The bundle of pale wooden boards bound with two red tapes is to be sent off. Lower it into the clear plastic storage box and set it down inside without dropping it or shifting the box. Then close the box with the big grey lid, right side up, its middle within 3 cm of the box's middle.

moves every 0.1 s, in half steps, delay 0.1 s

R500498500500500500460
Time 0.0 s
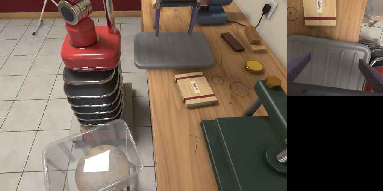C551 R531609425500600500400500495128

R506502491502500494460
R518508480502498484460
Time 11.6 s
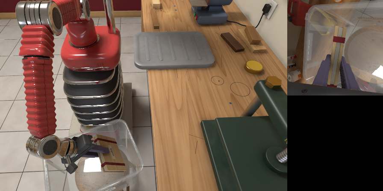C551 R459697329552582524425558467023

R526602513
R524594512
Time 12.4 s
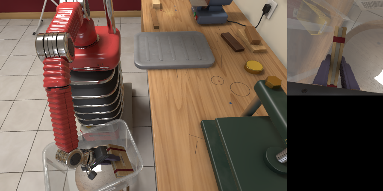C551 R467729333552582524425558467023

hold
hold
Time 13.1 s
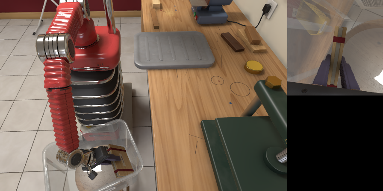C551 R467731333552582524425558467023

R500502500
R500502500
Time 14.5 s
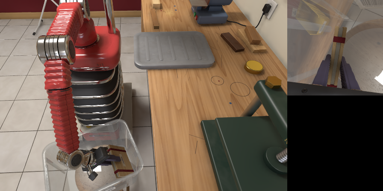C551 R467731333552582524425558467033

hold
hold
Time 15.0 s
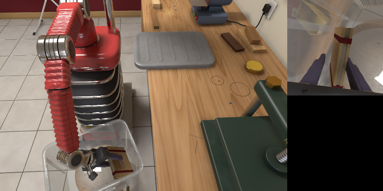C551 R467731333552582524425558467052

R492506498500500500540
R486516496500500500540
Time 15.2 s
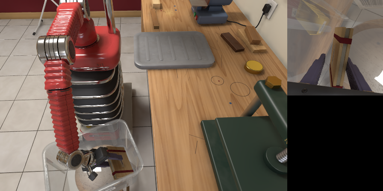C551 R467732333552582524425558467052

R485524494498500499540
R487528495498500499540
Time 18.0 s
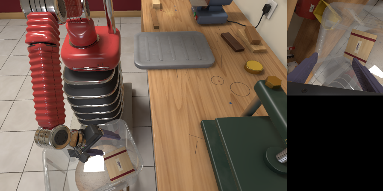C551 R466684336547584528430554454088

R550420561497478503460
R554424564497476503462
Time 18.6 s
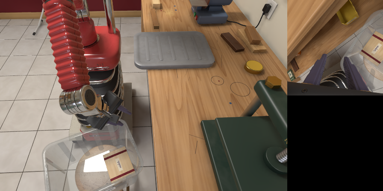C551 R484658357536587534443549434037

R555422566495478503500
R558426565495476503500
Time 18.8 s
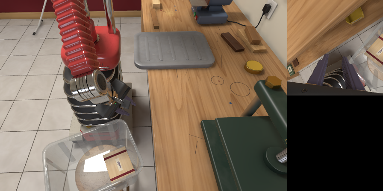C551 R488652362533588535446547430037

R558432565497476503500
R559442569497474503500
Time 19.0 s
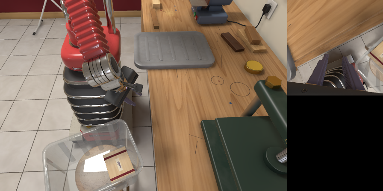C551 R496643370527589536454545424037

R560452571495474503500
R565466575495472503500
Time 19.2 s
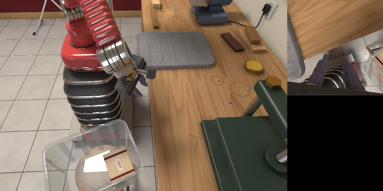C551 R502638378523590536461543419037

R567476577495472503500
R570486580495470503500
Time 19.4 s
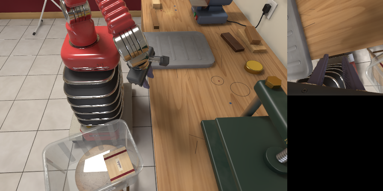C551 R509635386518591537469541414037

R572494581495468503500
R572502581495468503500
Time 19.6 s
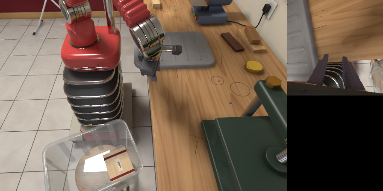C551 R515635392514592536476539411037

R572502583495468503500
R570502580495470505500
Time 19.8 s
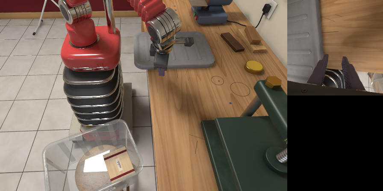C551 R522635401508593536486537408037

R569506578495472503500
R561514569496478501500
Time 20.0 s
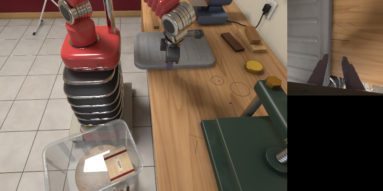C551 R529636409502594534496534406037

R553520559498486501500
R538520543499492502500
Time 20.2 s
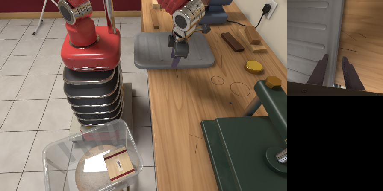C551 R536638416499594533503533406037

R526516527500496500500
R511506513
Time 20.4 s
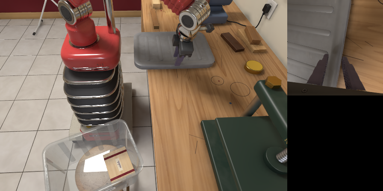C551 R539640420497595533505533406037

R503502505
hold
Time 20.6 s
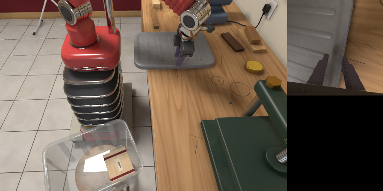C551 R540641421498595532505533406037

R500498500
hold
R496500501
R494502500
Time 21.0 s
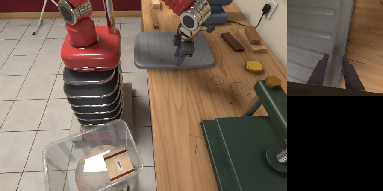C551 R540641421498594533505533406037

R496506501
R498508499
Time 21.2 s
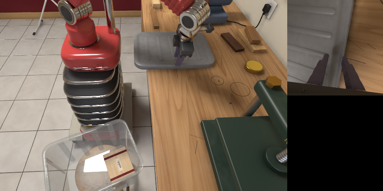C551 R540641421498594533505533406037

R498510499
R500510500
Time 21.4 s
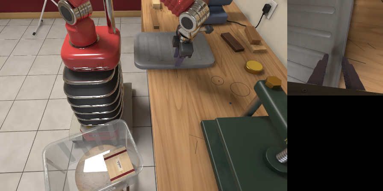C551 R539642421498594533505533406037

R499510502
R499510502
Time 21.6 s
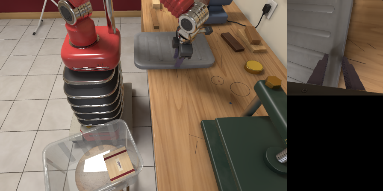C551 R539644421498594533505533406037

R500510500
R500508500
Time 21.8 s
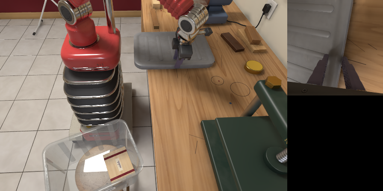C551 R539645422498594533505533406037

R500506500
R500504500
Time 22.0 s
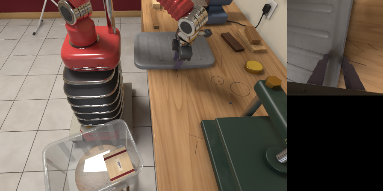C551 R539646421498594533505533406037

R500504500
R500504500
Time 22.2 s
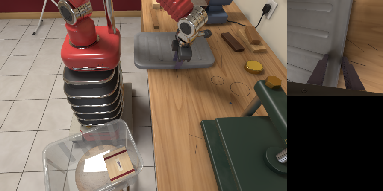C551 R539647421498594533505533406037

R500506500
R500498500
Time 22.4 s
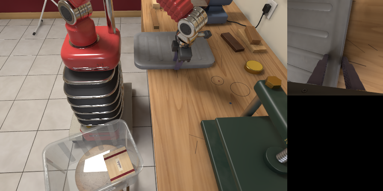C551 R539647421498594533505533406037

hold
hold
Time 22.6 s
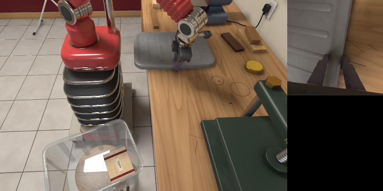C551 R539647421498594533505533406037

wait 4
R499496502500500500463
hold
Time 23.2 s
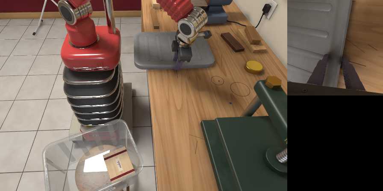C551 R539647421498594533505533406037

hold
R500498500
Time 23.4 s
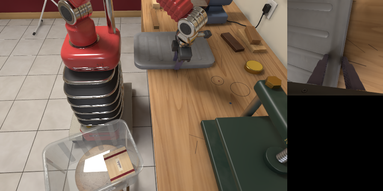C551 R539647421498594533505533406037

hold
hold
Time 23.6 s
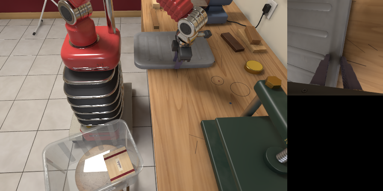C551 R539647422498594533505533406025

R500500500498500499500
hold
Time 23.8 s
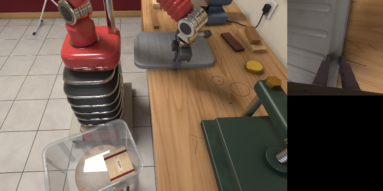C551 R539647421498594533505533406024

hold
hold
R498492499
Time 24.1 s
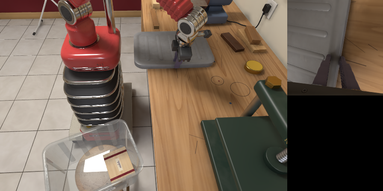C551 R539647421498595533505533406024

R496482499
R494464500
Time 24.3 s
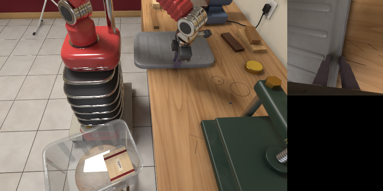C551 R539646421499595531505532405024

R489454501
R485450496504506501500
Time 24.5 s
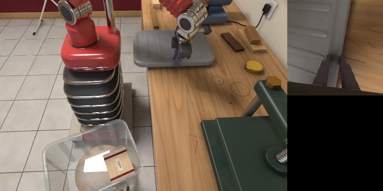C551 R538643421498595531505531405024

R479454493504512501500
R471468486502520501500
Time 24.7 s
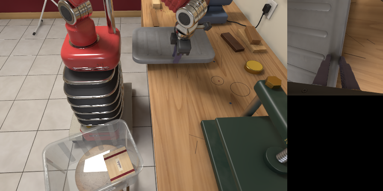C551 R537638421499595532502532405024

R463480482502526501500
R458490477504532501500
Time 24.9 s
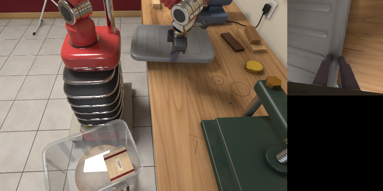C551 R533635419502595531494531405024

R455494476504534501500
R455496474502534501500
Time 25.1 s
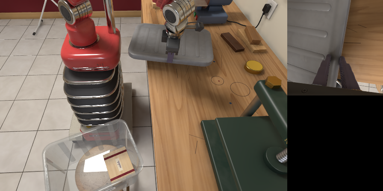C551 R528635416507595531479532408024

R455496474502534501500
R455496474504534501500
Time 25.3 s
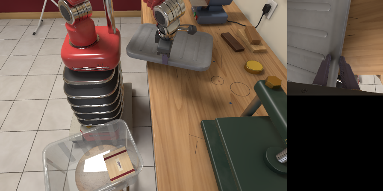C551 R524635413510595530470532410024

R453494473502534499500
R453496473502534501500
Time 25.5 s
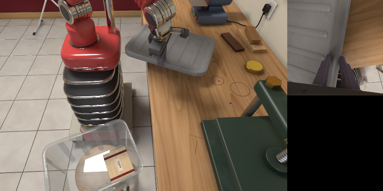C551 R519635411514595530459533415024

R455494474502536501500
R455496474502536501500
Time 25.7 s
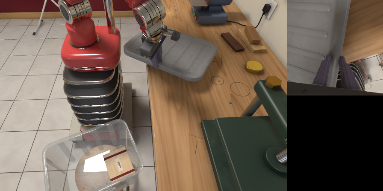C551 R515635408517595527448532421024

R453496473502534499500
R453496473502534499500
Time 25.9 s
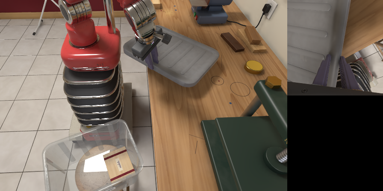C551 R510635405521595524437532429024

R455496474502534501500
R455496474500534500500
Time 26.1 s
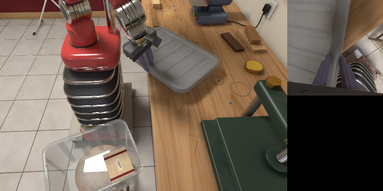C551 R505635402524594522429533438024

R454496471500534500500
R454494471501536498500
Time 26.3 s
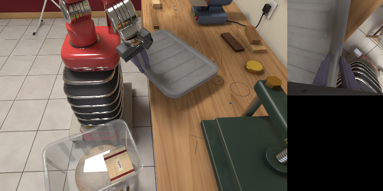C551 R500635399526595518421532448024

R454496471502536499500
R453496473502534499500
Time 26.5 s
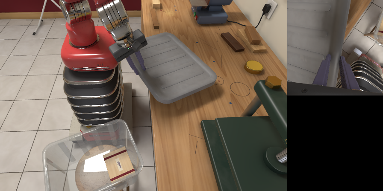C551 R495635396529595514415532459024

R453496473501534498500
R454496471500534500500
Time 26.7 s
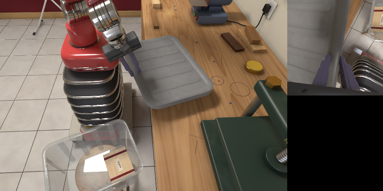C551 R490635393530595511410532471024

R454494471500536500500
R454496471501536498500
